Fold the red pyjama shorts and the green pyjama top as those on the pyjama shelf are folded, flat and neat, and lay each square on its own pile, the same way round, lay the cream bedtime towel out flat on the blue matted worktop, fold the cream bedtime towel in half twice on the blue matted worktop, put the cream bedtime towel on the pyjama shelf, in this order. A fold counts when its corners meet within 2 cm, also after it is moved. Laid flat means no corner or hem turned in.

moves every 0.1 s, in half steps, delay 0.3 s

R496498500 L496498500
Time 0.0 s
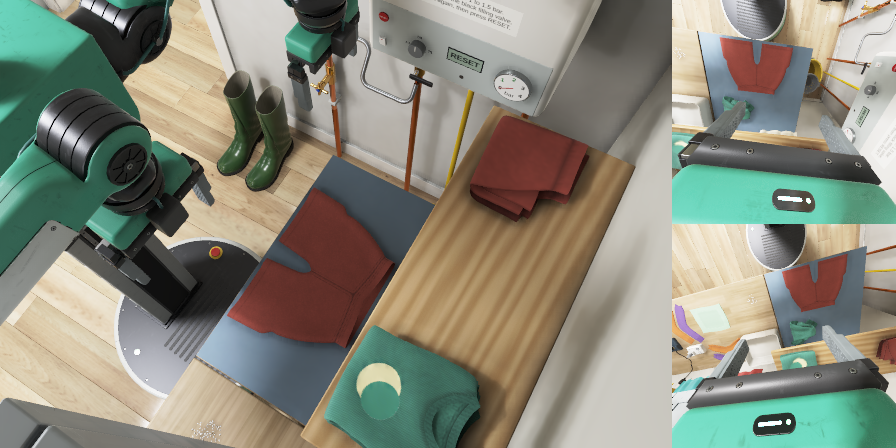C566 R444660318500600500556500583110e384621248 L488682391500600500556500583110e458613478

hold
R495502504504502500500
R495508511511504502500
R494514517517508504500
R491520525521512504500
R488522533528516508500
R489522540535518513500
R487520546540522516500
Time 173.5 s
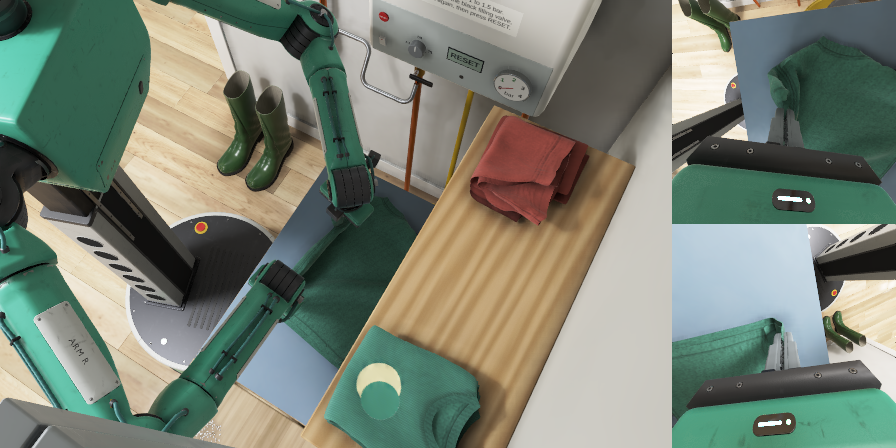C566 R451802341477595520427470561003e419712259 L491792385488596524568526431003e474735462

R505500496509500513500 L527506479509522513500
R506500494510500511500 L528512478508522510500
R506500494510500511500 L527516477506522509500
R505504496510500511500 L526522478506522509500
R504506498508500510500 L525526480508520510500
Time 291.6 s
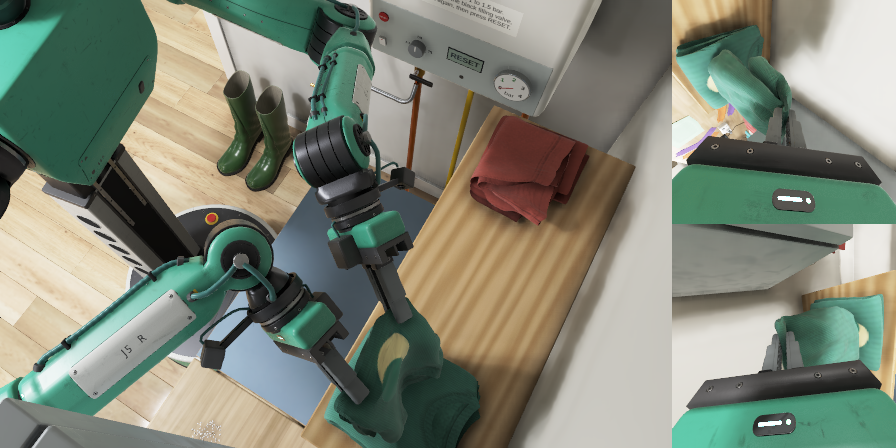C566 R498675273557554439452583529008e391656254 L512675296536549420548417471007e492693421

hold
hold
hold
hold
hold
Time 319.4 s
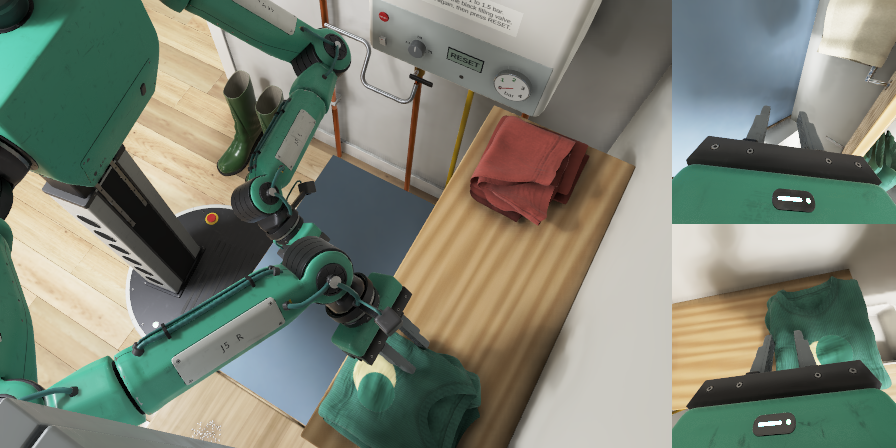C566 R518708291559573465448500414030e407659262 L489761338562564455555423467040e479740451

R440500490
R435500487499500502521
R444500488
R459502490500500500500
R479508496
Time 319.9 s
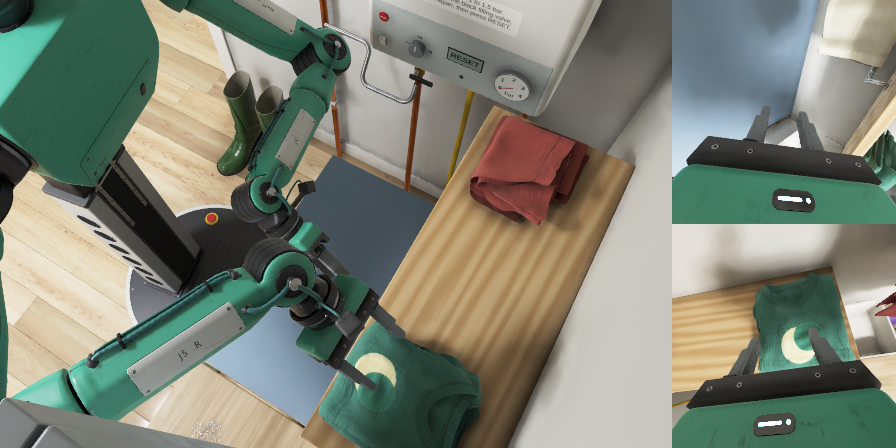C566 R504705288559573465448500414092e395657256 L489761338562564455555423467040e479740451

R492516502
R500524504
R500530504
R498532503
R496530502
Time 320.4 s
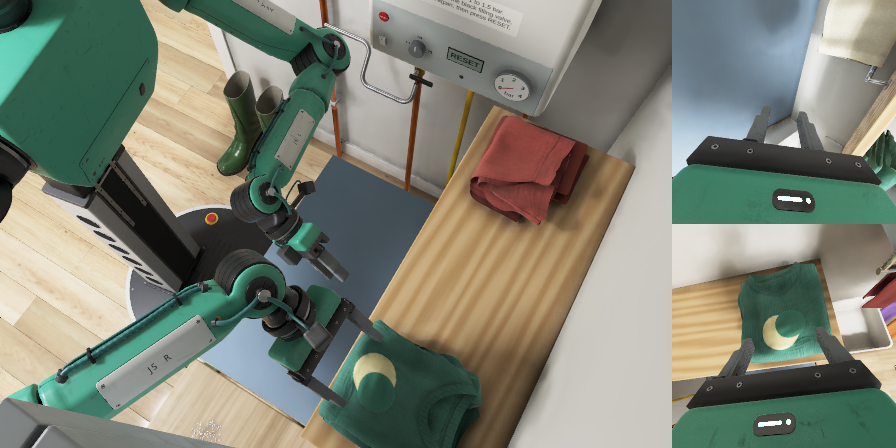C566 R498708286559573465448500414092e390659253 L489761338562564455555423467040e479740451

R496522502
R497514505
R496490507
R492466509
R486446510e493472503
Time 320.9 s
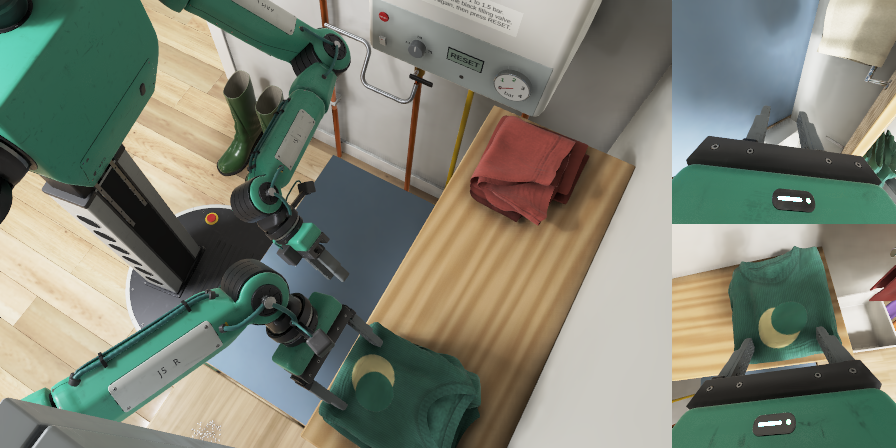C566 R498715286559573465448500414092e390663253 L489760338562564455555423467040e479740451

R481436514500500500492
R478442519500500500494
R476452523500500500496
R473462523
R472468525
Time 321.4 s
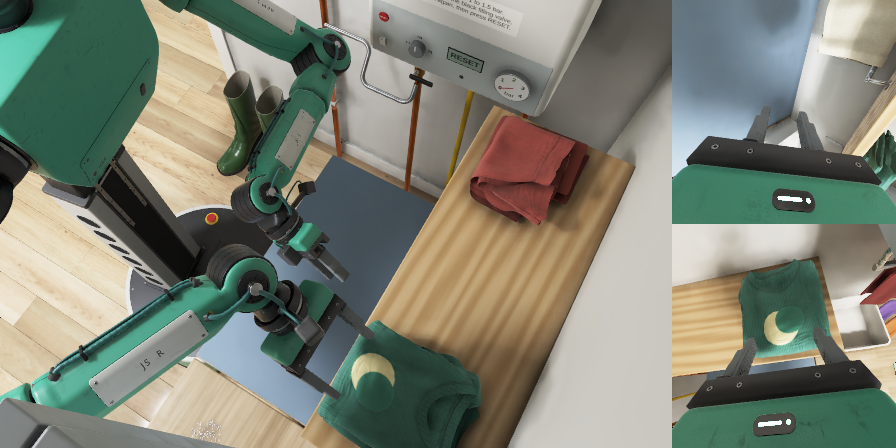C566 R495704288559573465448500414084e388658253 L489761338562564455555423467040e479740451

R481480519
hold
hold
hold
hold
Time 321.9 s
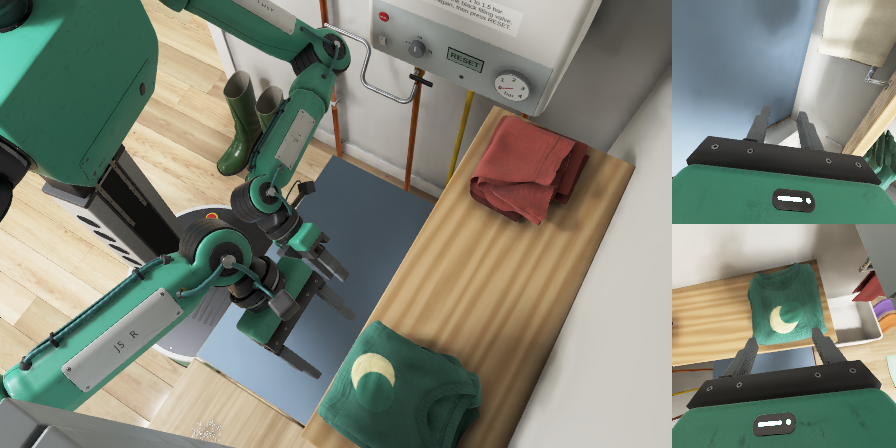C566 R489697293559573465448500414080e386654253 L489760338562564455555423467040e479740451

hold
hold
R488498511509510496497
R479498518520520491494
R478500519524524489500
R478500519525524487497
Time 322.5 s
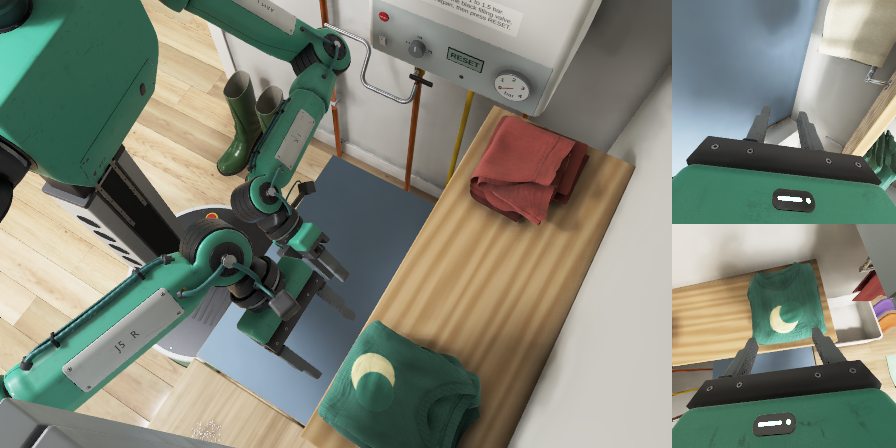C566 R490697293559573465448500414080e386654253 L489760338562564455555423467040e479740451

R478502519524524489500
R481504519524524489497e497506498
R483506520522524488500
R483506520522524488500
R483508520524524489500
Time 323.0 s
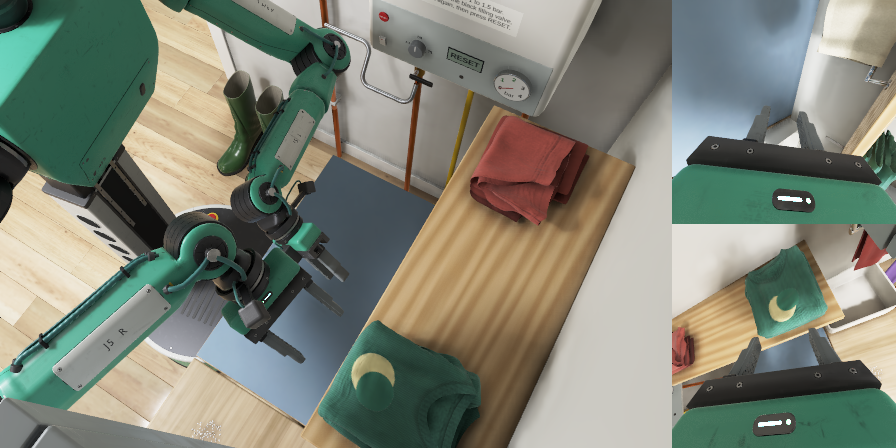C566 R484698297559574468433522429071e384657252 L489760338562564455555423467040e479740451

R484508518524524489495
R485510516524524489500
R486510517524522489497
R489510517524524489500
R489512517522524488497
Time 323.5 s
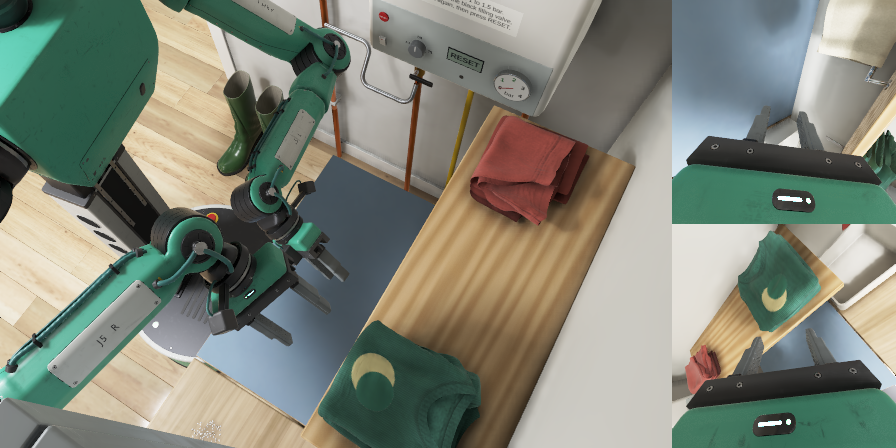C566 R480700301560575471423543453063e382659251 L489761338562564455555423467040e479740451

R491514518520524487500
R493516519517526485496
R496520521514528485500e526508507
R499524523516528486497e529512507
R501528524516528486500
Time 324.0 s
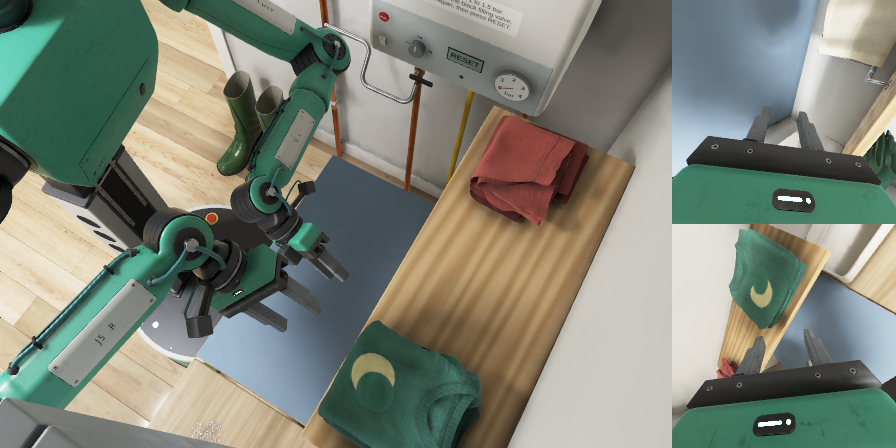C566 R477704304562574473422559481057e382664250 L489761338562564455555423467040e479740451

R501532524516528486497
R503536525516528486500
R503536528516528486497
R503538528514526485500
R504538527514526485500
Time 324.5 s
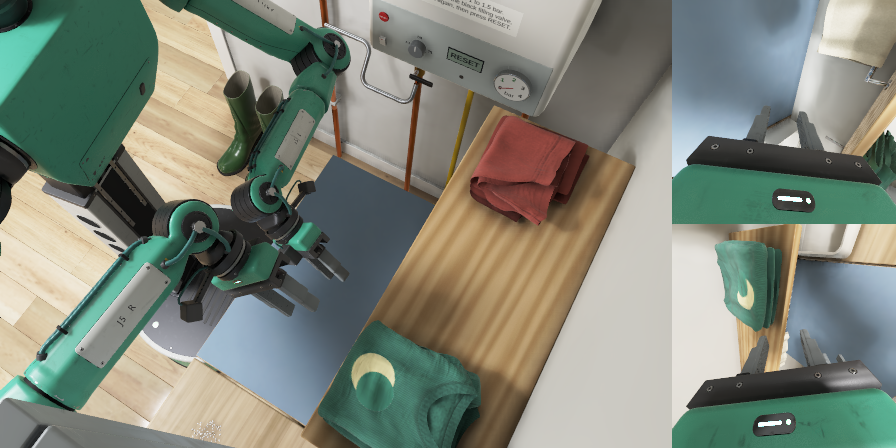C566 R478712310564569467430570514047e392670252 L489761338562564455555423467040e479740451

R504522517510516492500
R502506508
hold
hold
R498502503 L499502502
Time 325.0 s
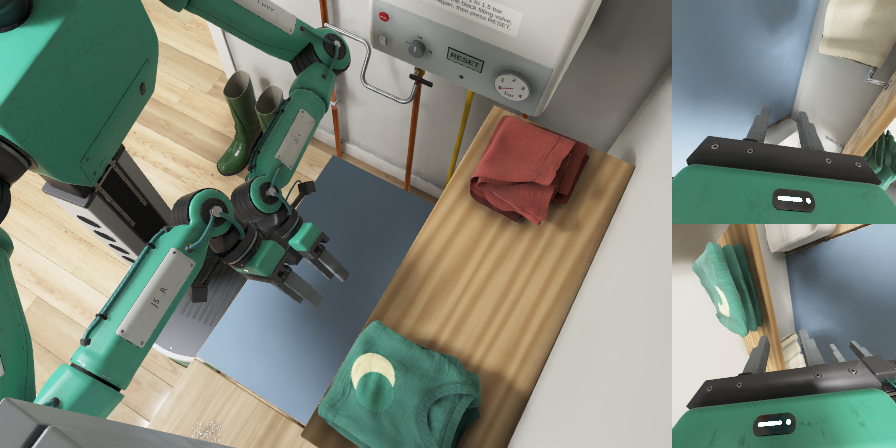C566 R479721315564567462443574535044e399677255 L489761338562564455555423467040e479740451

R498516503e502512501 L499516502e503512499
R499532502e502530501 L499534502e503530499
R499544502e502544501 L500546504e502542501
R499548502e502548501 L501548503e499544502
R498544503e502544501 L499542502e500542500
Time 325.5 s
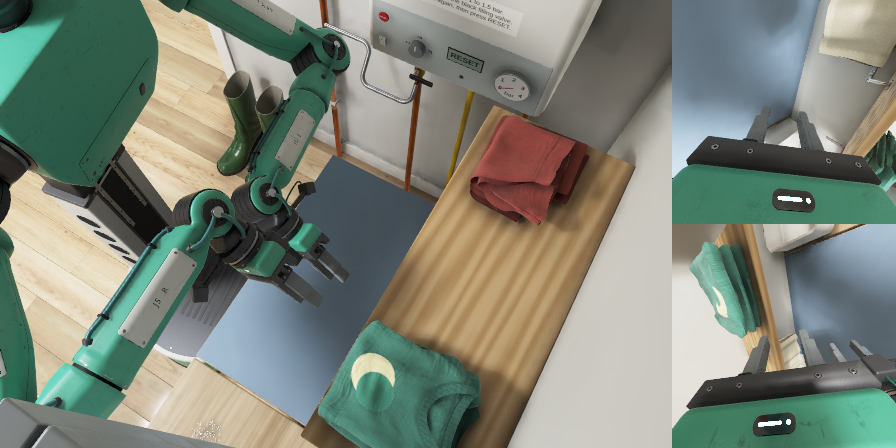C566 R479723315564567462443574535044e400680256 L488763338562564455555423467040e479743451

R498540503e502544501 L496538502e501542498
R498530503e502538501 L498530503e504540498
R498514503e502524501 L498516503e504526498
hold
hold
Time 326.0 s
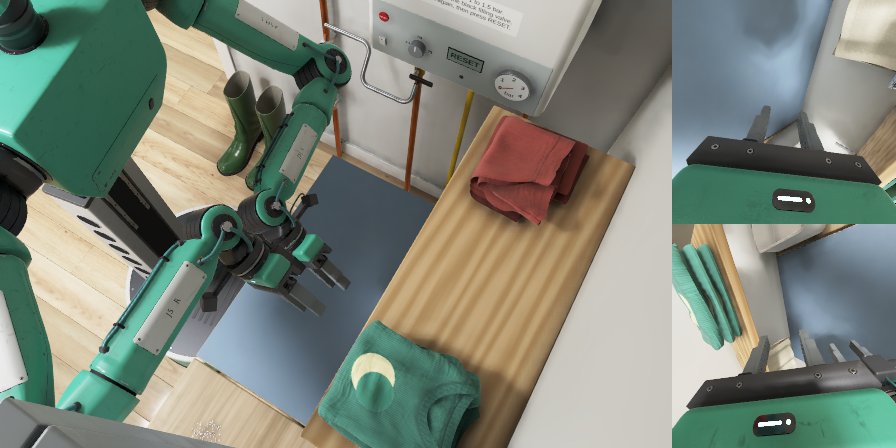C566 R479735315564567462443574535044e400689256 L489775338562564455555423467040e479753451

hold
L499500502
hold
Le481522500
L497498501e457550501
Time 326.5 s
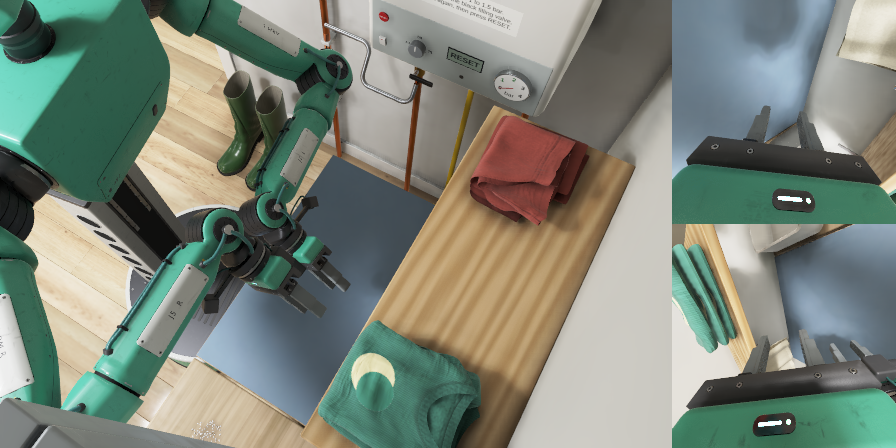C566 R479737315564567462443574535044e400692256 L488777338562564455555423467040e480756451

Le441564500
R498498503 L496498502500500500500e436564497
Le431560494
Le428556490
Le426552486
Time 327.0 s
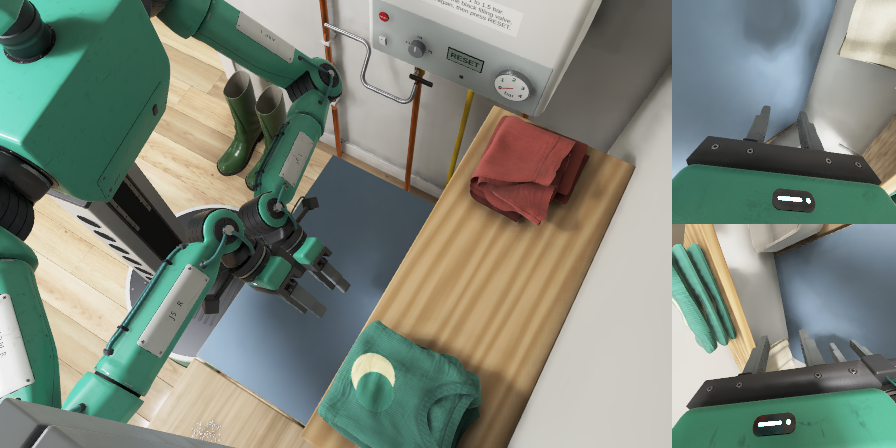C566 R479737315564567462443574535044e399692256 L489777338562564455555423467040e472765451

Le424548482
Le433538483
hold
hold
hold
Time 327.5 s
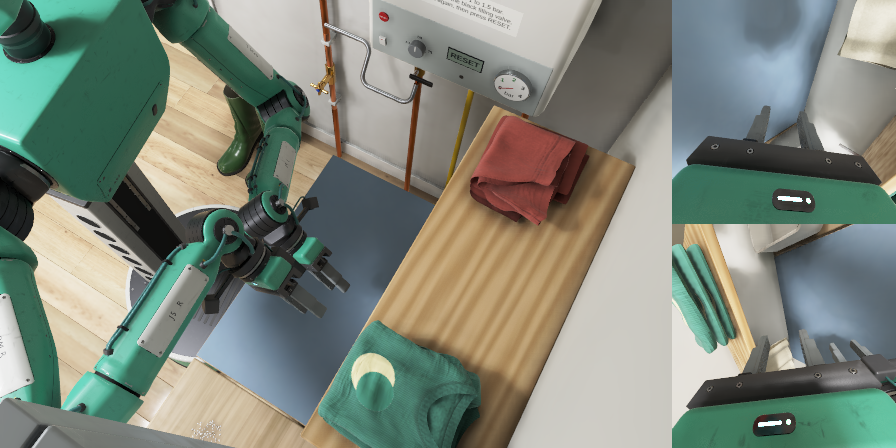C566 R479737315564567462443574535044e400692256 L489777338562564455555424467040e453779448

R501510503511508498500 L507500507492494509500
R501522503525514494497 L514500511482486517500
R501526503530516493500 L519500515479482522500
R501526506530516493500 L523498517479482522500
R504526505531514492500 L526498519480482520500
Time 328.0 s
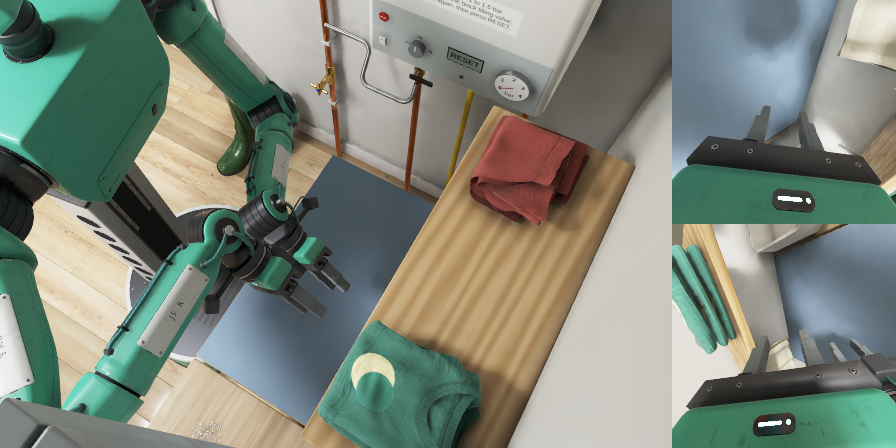C566 R479738315563568463444573538044e399693255 L489777338561565454557424469040e448782447

R506526506530514491500 L529500521480482520500
R508524505529516492500 L534500521480482520500
R510526506530516493497 L537500524479482522500
R510526506530516493500 L539500525479482522500
R510526506530516493500e487526499 L540500526480482520503
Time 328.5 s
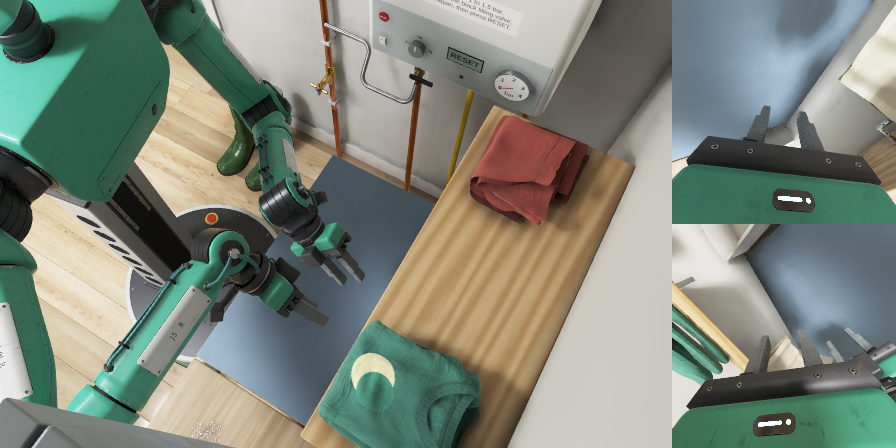C566 R480745316564573474456562565041e394702253 L496777342556567451574434494040e443784448

R512526508530516493500e486522496 L541500529480482520500
R513526509529514492500 L543500530480482520500
R513526509529514492500 L546500529480482520500
R515526507530516493497 L547500530480482520500
R516528505530516493500 L547500530480482520500
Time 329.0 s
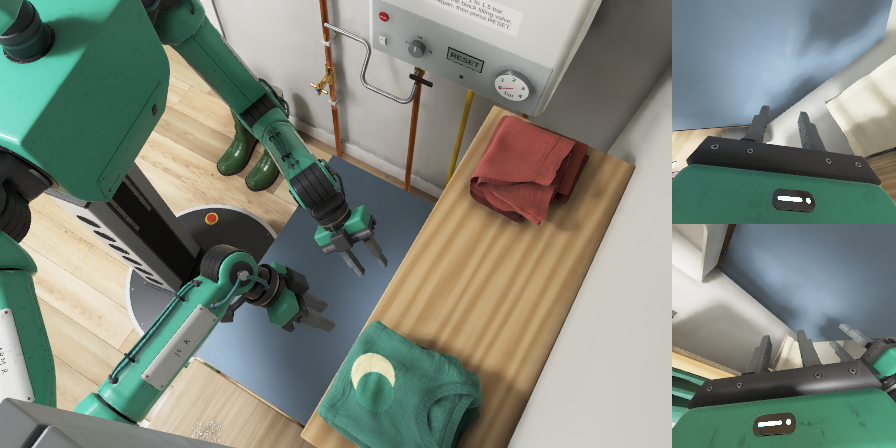C566 R484753317565575485471542586038e390709253 L507778348550568447585451518043e441786449

R517528506530514491500 L549500531478484519500
R522526507530510486500 L552500533474486514500e493502503
R526526507530506479500 L556502538470486509500
R535526505529504476500 L560502540469486508500
R542528505528504475497 L566502542467486507500
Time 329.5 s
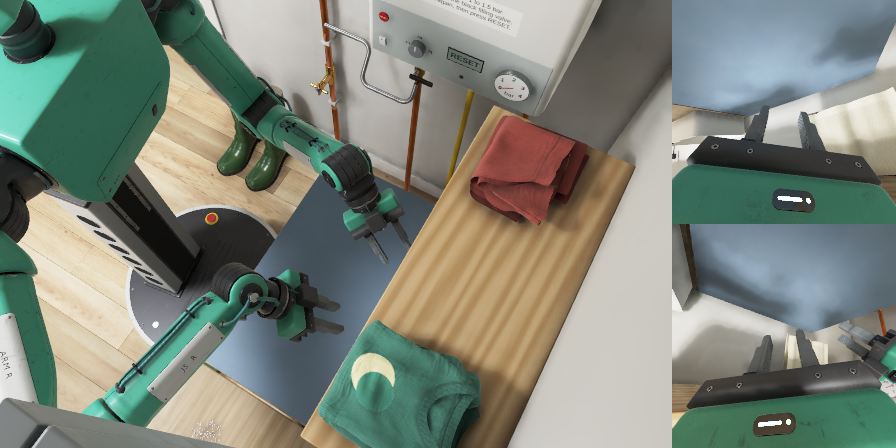C566 R489760318569573497486518597035e387717253 L520778356546567442588474540043e440786450

R552528504528504475500 L572502543468486506500
R556530505531504474500e498556522 L576504548468486506500
R557528503531504474500 L579502551467486507500
R554526504527504477500 L574500547470488507500
R534516503517502485500 L544498531482492503500
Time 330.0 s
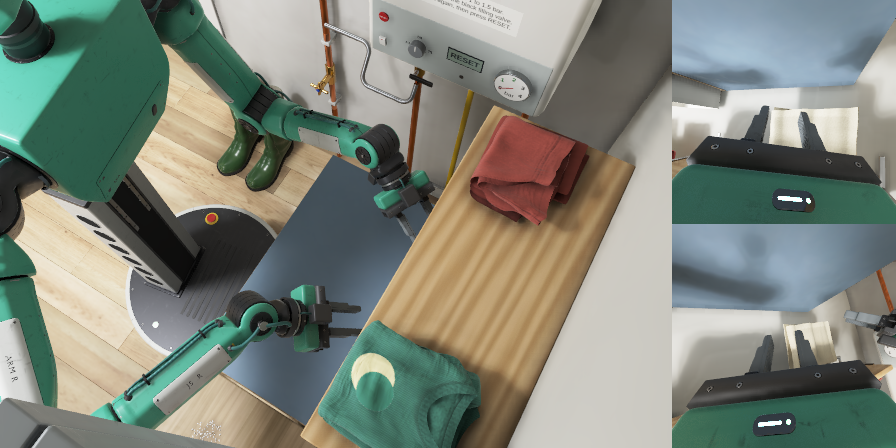C566 R499768319582556511492493599032e382730255 L537779366549552430583495555043e439787454

L515498514
hold
hold
hold
hold
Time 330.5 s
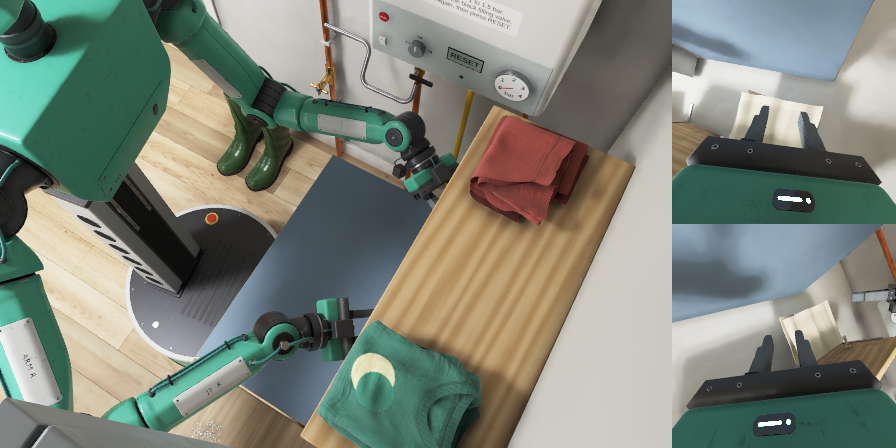C566 R511773319590540518492475596032e381742261 L552780375553539425578510561043e442785457

L498500499
R501498503
hold
hold
hold
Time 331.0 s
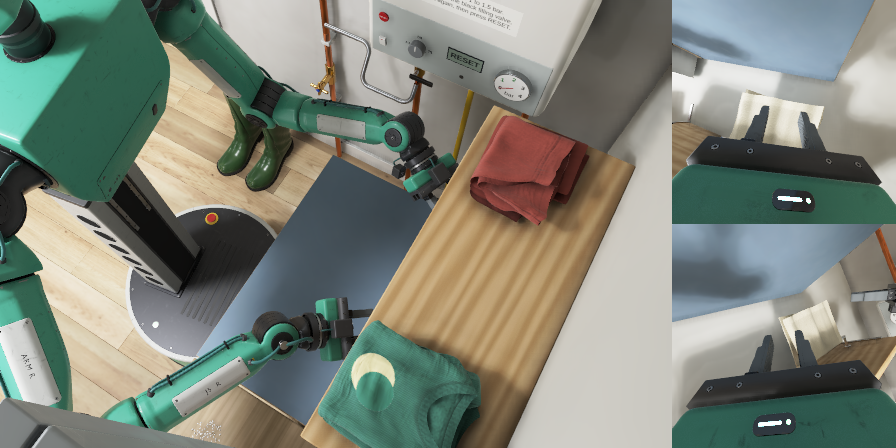C566 R511773319590540518492475596032e381742261 L552780375554539425578510561043e442785457

R522502500500494496500 L514498504497502501500
R545504496502488489500 L532498506494504498500
R558508494503484488500 L541500507492504497500
R559506497504484486500 L541500507492504497500
R554504497506484487500 L538496508494506498500
R553504496505484489497 L537494509494506498500
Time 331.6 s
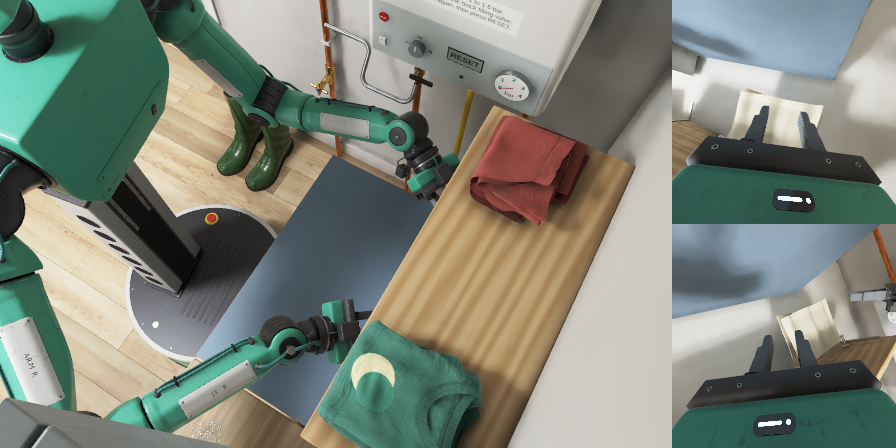C566 R515774318591536522487475596032e384742262 L555779375553538424579511560043e445784457

R554504494503484488500 L536496506492504497500
R554506497503484488500 L536500506492504497500e531482484
R555506495503484488500 L539498506492504497500
R553504496503486488500 L535496505494504498500
R530500498503492492500 L520496506496502500500
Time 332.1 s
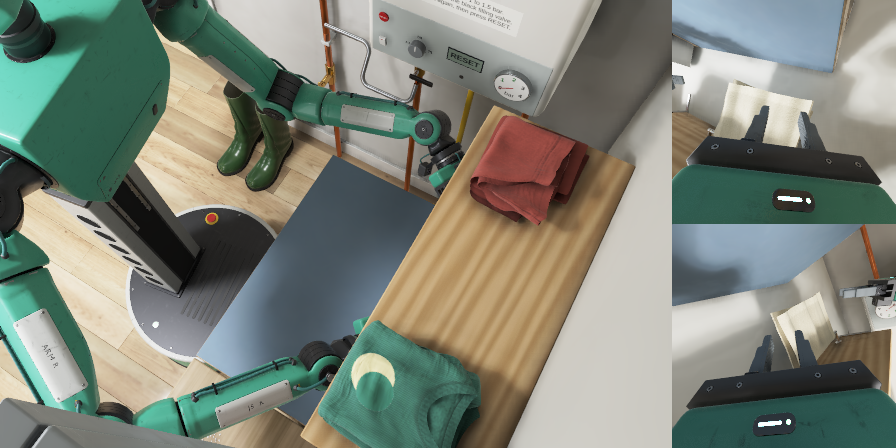C566 R531776317590524537469473591032e397739266 L566780377550532419582513555043e454779457

L505496503
R496496500
hold
hold
hold
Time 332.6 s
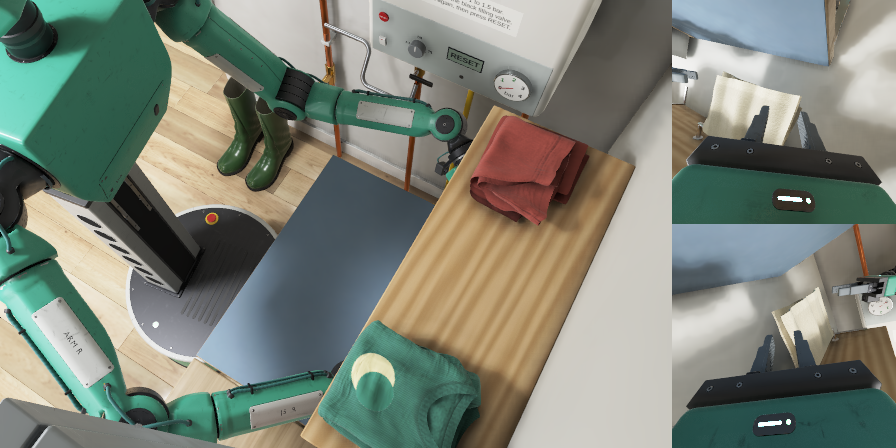C566 R542777316587516547458474587029e408737272 L573780378548527416584515553043e459776455

hold
hold
hold
hold
hold
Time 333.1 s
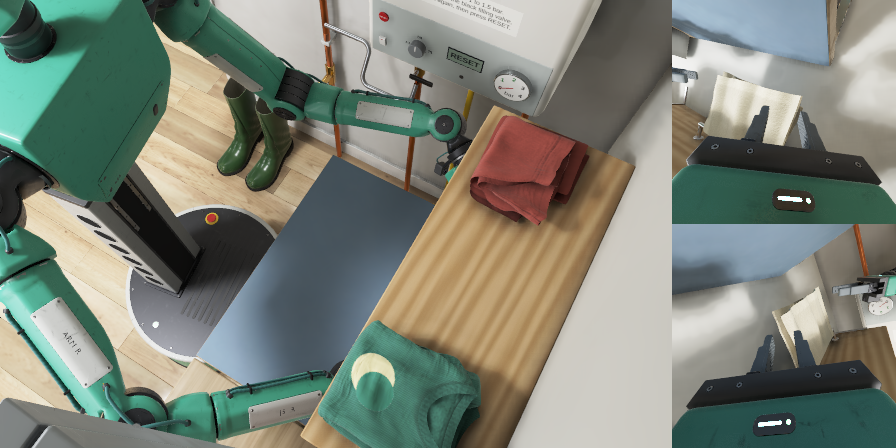C566 R542777316587516546458474587029e408737272 L573779378548527416584515553043e459776455

hold
R497498501
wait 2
L509498494
L519500486500500500503
L522502481
L520502480
L518502479
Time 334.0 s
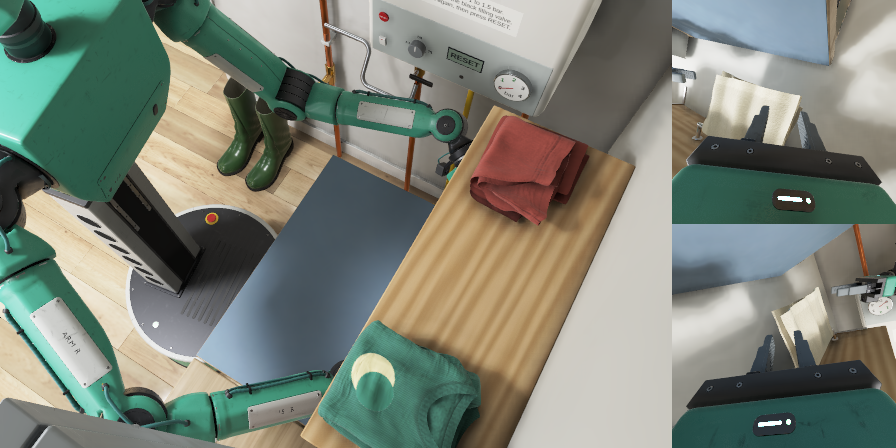C566 R542777315587516546459474587029e408737272 L574780377548527416584515553043e460775455

L517502480
L517504477
L513506475
L511506471
L508506472
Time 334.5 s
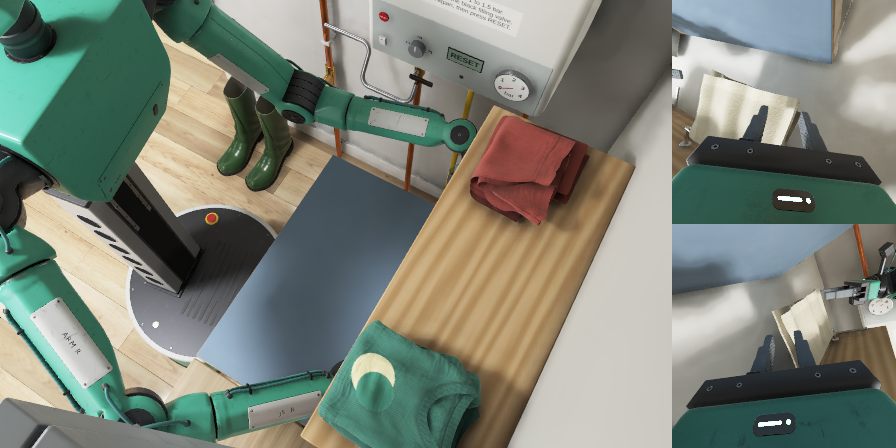C566 R542777315587516546459474587029e408737271 L581781370548527416584515553046e466770448

L504502483
hold
hold
L498496503
hold
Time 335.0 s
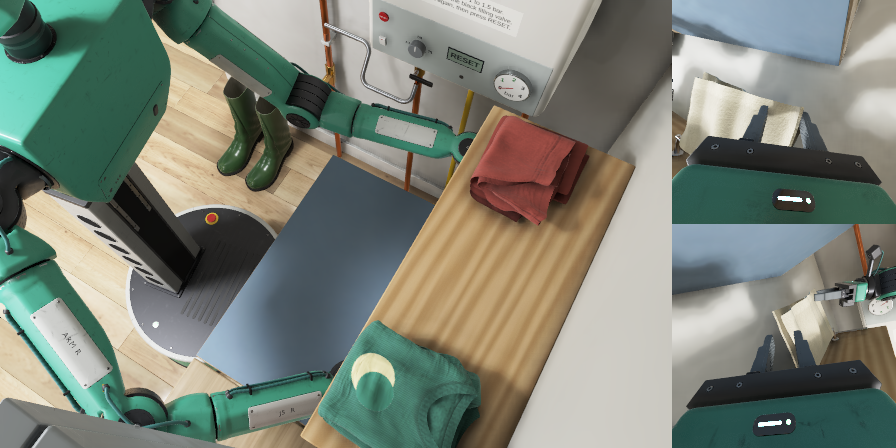C566 R542777315587516546459474587029e407737271 L583783364548527416584515553046e469766443

hold
hold
L498494503
hold
hold
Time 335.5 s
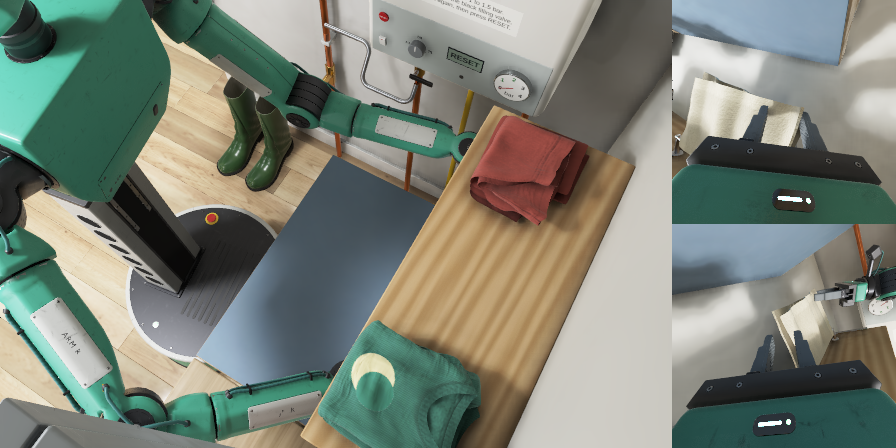C566 R542777315587516546459474587029e407737271 L583783364548527417584515553046e469766443

hold
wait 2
L497498501500500500490
L497498501500500500490
hold
hold
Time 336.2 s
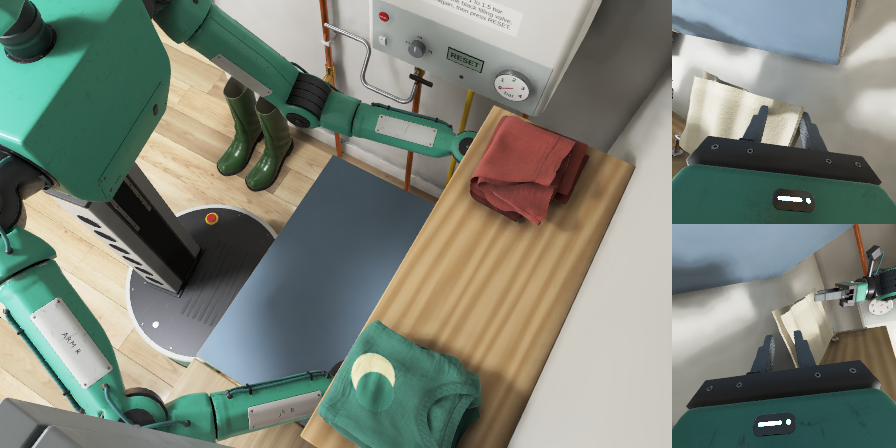C566 R542777315587516546459474587029e407737271 L583783365548527417584515553046e469766443

L499496502500500500493
hold
hold
hold
L498498503500500500492
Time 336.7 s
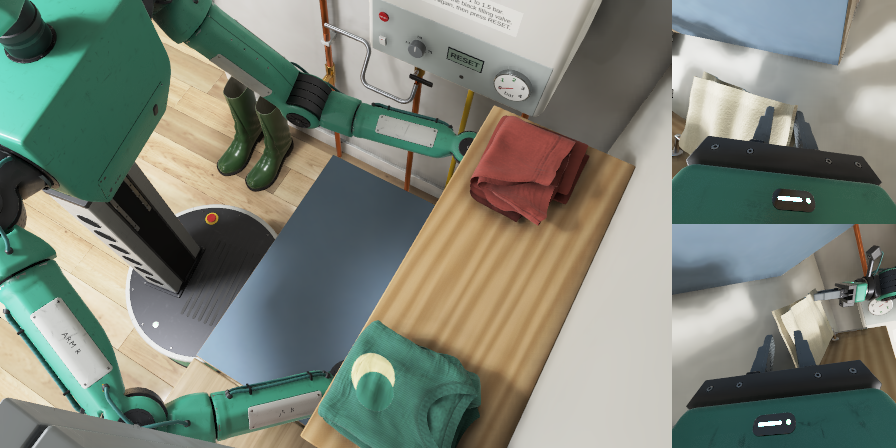C566 R542777315587516546459474587029e407737271 L584783364548528417584515553029e469766443

hold
hold
hold
L497496501500500500493
hold
L499496502
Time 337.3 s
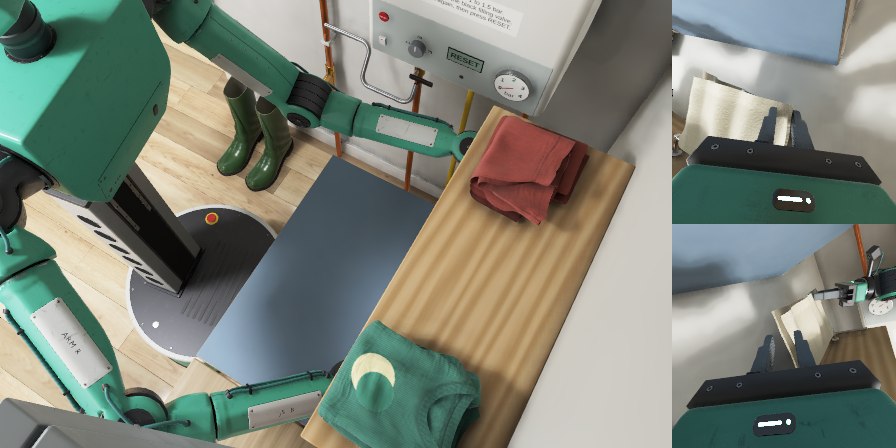C566 R542777315587516546459474587029e407737271 L584783365548528417584515553021e469766443

hold
L499498502498500499494
hold
hold
hold
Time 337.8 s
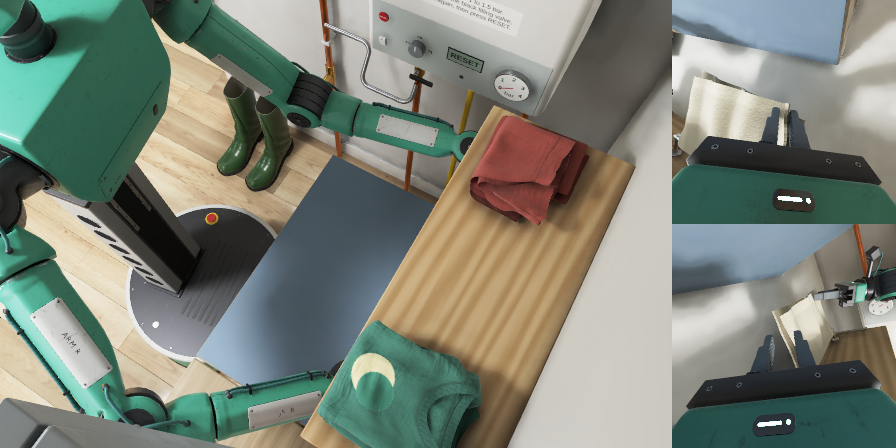C566 R542777315587516546459474587029e407737271 L584783365548527416584515553006e469766443

L496496502500500500495
hold
hold
hold
hold
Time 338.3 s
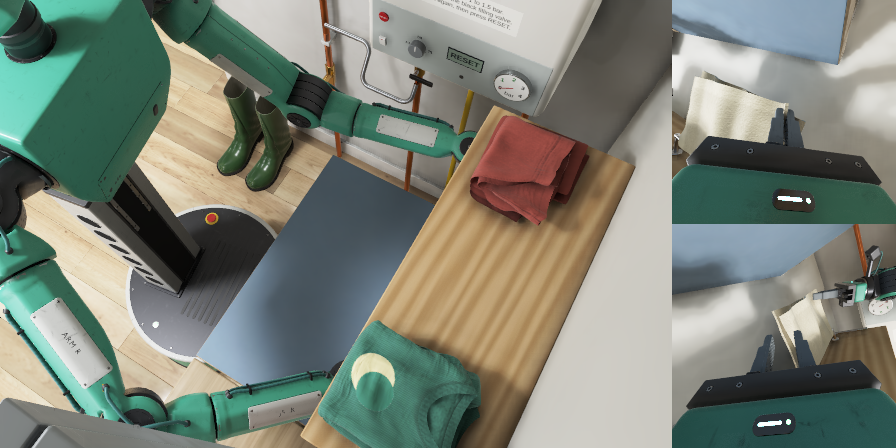C566 R542777315587516546459474587029e407737271 L584783365548527416584515553003e469766443

hold
hold
hold
hold
hold
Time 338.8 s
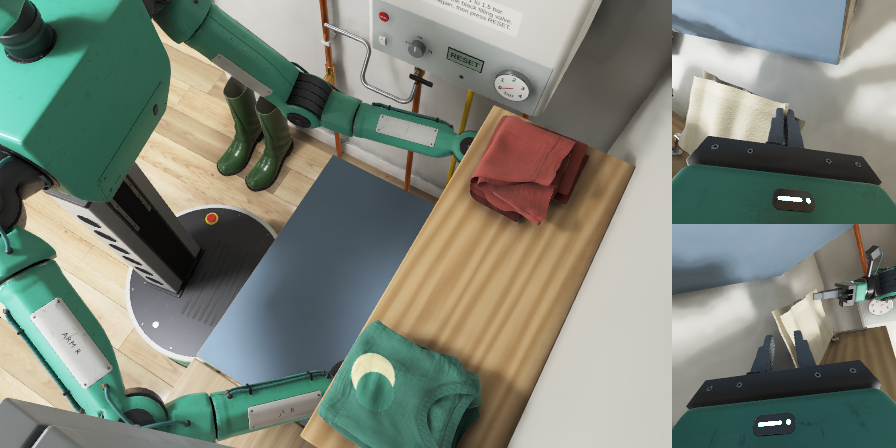C566 R542777315587516546459474587029e407737271 L584783365548527416584515553003e469766443

hold
hold
L486496508503500502500
L474496514506500506500
L469496518505500508500
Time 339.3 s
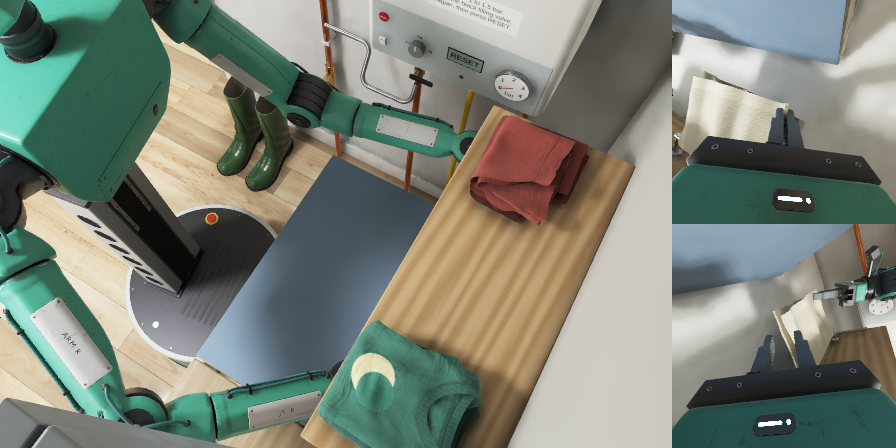C566 R542777315587516546459474587029e407737271 L584783365548527416584515553003e469766443

L469496518505500508500
L471496519505500508500
L470496517505502508500
L470496517504500509500
L473494516504500509500
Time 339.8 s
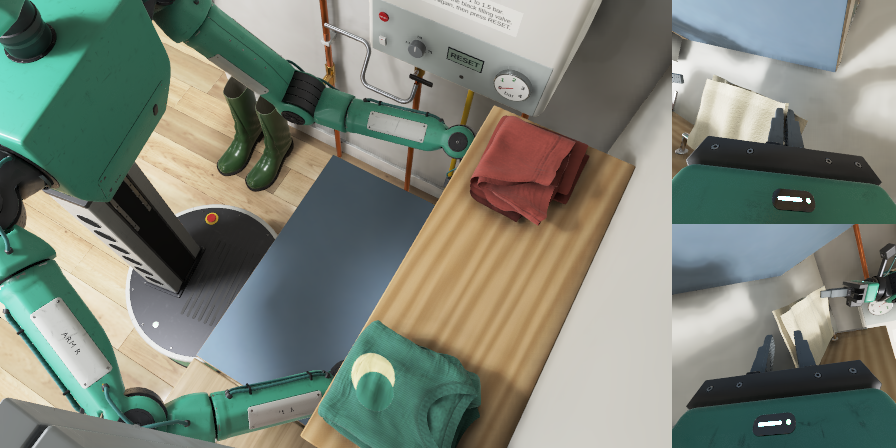C566 R542777315587516546459474587029e407737271 L577782369546534418583518554003e465771449

L481496511
hold
hold
L500496500
hold
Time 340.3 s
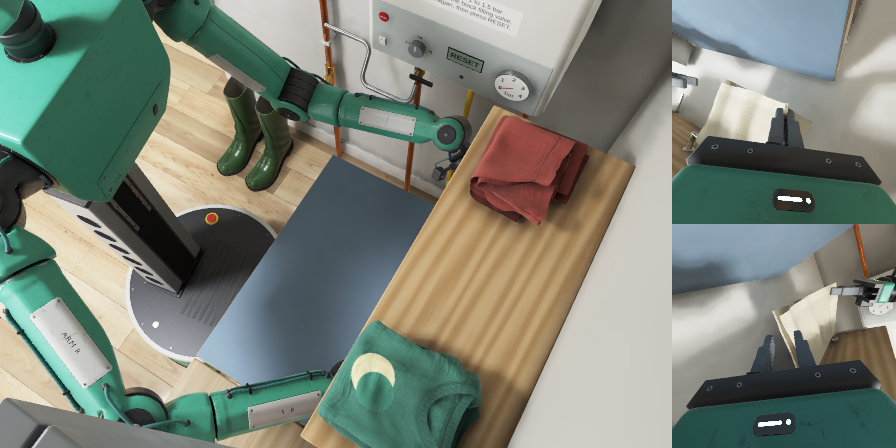C566 R542777315587516546458474587029e408737271 L572782372544539419582521554003e462773453

hold
hold
hold
hold
hold
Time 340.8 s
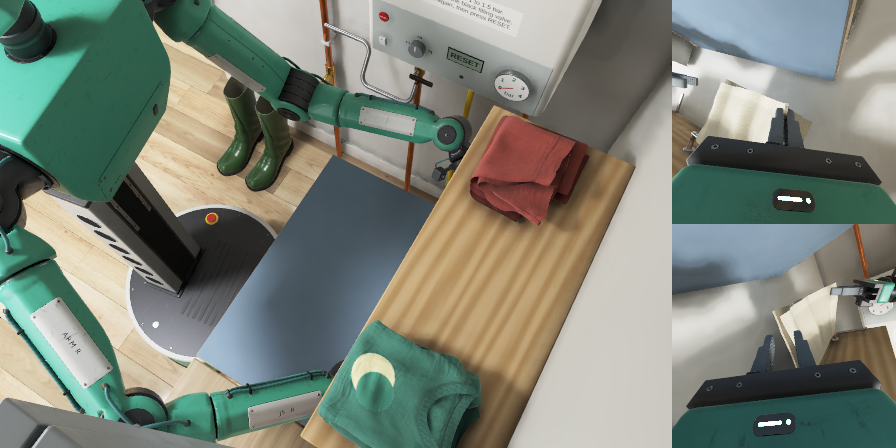C566 R542777315587516546458474587029e408737272 L572782372544538419582521554003e462773453

hold
hold
hold
hold
hold
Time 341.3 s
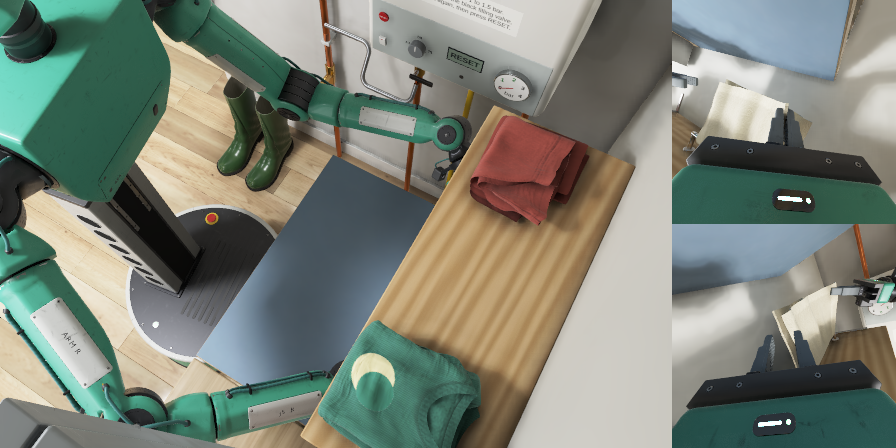C566 R542777315587516546459474587029e408737271 L572782372544538419582521554003e462773453

hold
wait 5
L489494510502500504500
L479490518506500509500
L477488521505500510500
L477488521505500510500
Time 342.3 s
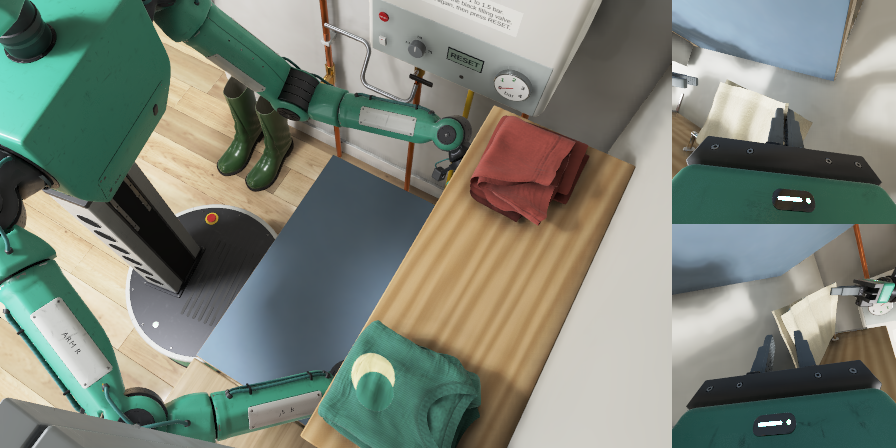C566 R542777315587516546459474587029e408737271 L572782372543539419582521554003e462773453

L478488519505500510500
L479486518506500509500
L479484518506500509500
L479482518505500510500
L479482518505500510500
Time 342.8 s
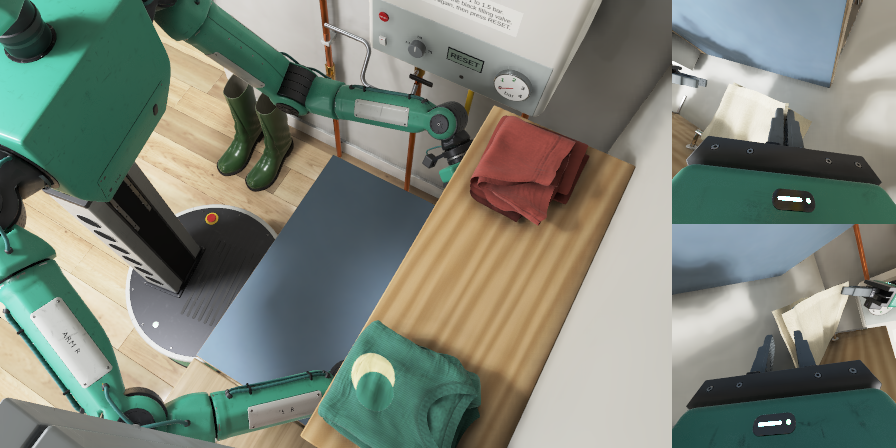C566 R542777315587516546459474587029e408737271 L566779377540547421580525555003e461775458

L480480516505500510500
L480480516505500510500
L483480515505500508500
L489486510
L495494504501500503500
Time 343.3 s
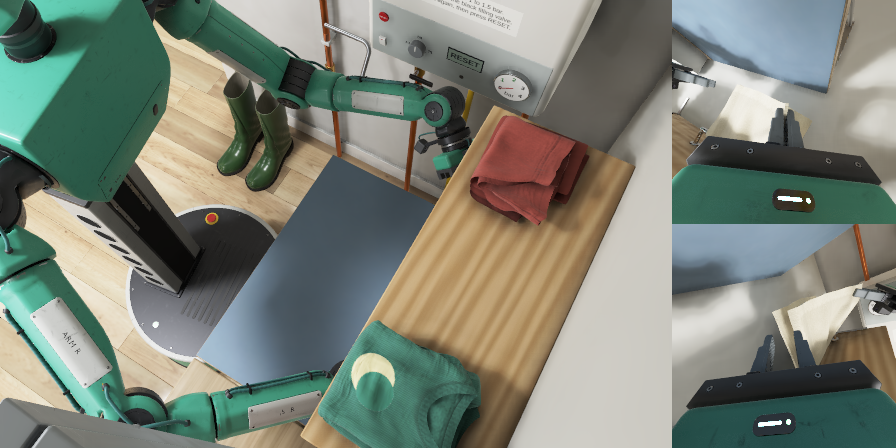C566 R542777315587516546459474587029e408737272 L561775381535554424577529557003e462774462

hold
hold
hold
hold
hold
